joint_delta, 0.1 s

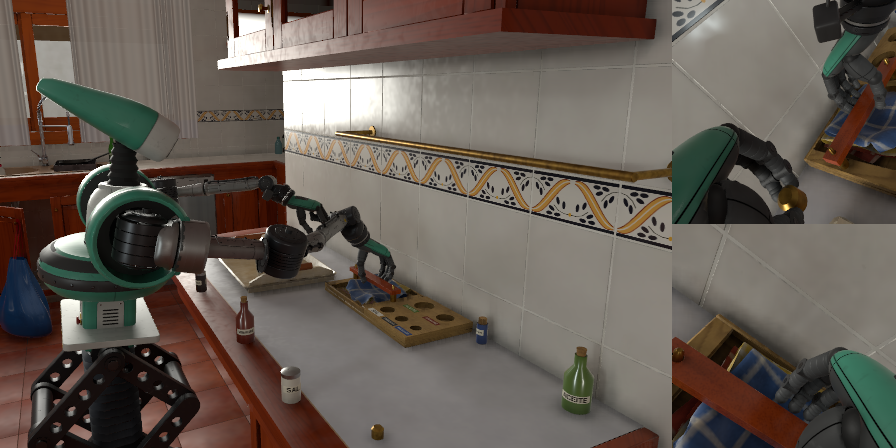R joints 82 5 -74 50 46 -63 48, 690 20 63, 0 7 -100, 100 3 1, 43, tips 15 19 124, 21 77 125, 4 77 125, -13 77 122, -28 78 109. L joints 79 63 -70 94 90 -41 -9, 614 229 154, 25 -18 -95, -78 55 -31, 12, tips 16 -35 123, 23 -64 125, 7 -61 124, -10 -43 56, -22 -42 51. Torso joints 264. Base. Camera -86 -1312 591, 43 87 -23, 90 -45 -1

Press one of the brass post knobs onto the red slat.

R502500501500501498499501t500498500i500499500m500500500r500501500l500501500 L500500500500500500500488t503477491i498515494m500507497r500500500l500500500
